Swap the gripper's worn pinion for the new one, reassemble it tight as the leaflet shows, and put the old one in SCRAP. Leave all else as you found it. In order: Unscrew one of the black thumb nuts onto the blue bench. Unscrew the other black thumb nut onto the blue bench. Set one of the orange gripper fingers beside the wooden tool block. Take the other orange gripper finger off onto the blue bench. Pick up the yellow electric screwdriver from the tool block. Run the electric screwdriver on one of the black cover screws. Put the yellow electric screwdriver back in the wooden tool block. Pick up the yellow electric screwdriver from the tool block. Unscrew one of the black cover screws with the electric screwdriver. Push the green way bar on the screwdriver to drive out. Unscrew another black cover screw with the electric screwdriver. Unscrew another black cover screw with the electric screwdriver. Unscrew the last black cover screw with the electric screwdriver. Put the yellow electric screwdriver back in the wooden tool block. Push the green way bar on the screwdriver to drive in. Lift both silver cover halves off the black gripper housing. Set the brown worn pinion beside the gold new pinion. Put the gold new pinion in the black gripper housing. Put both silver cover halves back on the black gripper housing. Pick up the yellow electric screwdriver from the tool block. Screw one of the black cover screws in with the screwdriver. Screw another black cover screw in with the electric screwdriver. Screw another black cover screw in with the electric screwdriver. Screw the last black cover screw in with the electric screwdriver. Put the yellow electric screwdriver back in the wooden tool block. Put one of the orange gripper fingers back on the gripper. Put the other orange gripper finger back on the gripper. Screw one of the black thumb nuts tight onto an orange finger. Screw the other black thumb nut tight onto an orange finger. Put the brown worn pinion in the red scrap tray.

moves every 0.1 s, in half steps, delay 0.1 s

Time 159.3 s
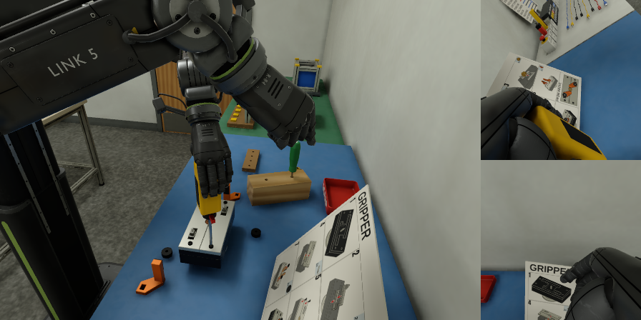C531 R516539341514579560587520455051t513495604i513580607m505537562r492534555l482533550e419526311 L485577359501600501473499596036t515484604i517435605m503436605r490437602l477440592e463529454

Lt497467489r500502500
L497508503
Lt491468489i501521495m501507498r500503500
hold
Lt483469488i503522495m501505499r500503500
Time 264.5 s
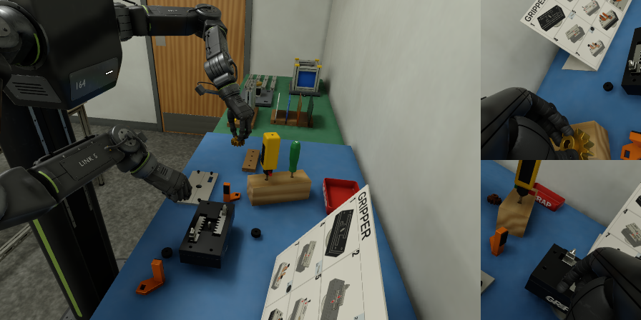C531 R462611394504597525599500485022t513515605i513564605m505536563r492534555l482533550e413557315 L500590435500600501433500574011t513473604i520449605m505450605r491464547l482465543e472521522

L493532363500540500500
L496532363499540499500
L496532363499540499500e530512364
L496532363497540500500e519512361
L497528371497536500500e508514368
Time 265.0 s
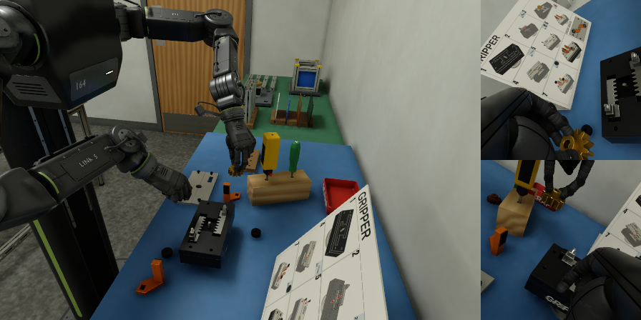C531 R462612393504597525599500485022t513515605i513564605m505536563r492534555l482533550e413557315 L499598403500600502461498592011t513473604i520449605m505450605r491464547l482465543e483524489

L497518409497524497500e500514409
L497508455497512497500
hold
hold
hold
